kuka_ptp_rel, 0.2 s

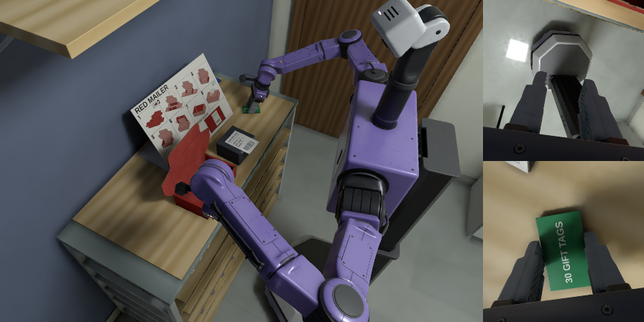R joints 81 77 77 98 68 59 -16, 518 -405 893, 28 12 -95, 38 -92 0, 44. L joints 170 76 25 120 89 105 -2, 396 301 1152, -1 -26 -97, -7 -96 26, 36. Torso joints 823. Base. Camera 226 737 1927, 18 -61 -77, -95 -30 2

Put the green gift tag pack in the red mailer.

R: PTP_REL {A1 2.76, A2 1.64, A3 0.72, A4 2.08, A5 -0.55, A6 4.01, A7 -1.18}
R: GRIP(39.5)
L: PTP_REL {A1 0.34, A2 0.32, A3 -0.17, A4 0.17, A5 -0.29, A6 0.28, A7 -0.03}
